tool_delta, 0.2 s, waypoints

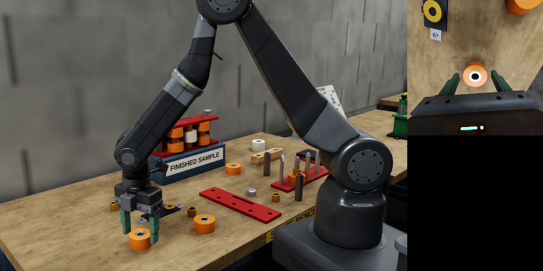R -156 471 825, 0 100 0, 86 0 -51, 75. Base. Camera 504, 0 26 96, 100 1 0

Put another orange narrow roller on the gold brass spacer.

R500500506500500500500
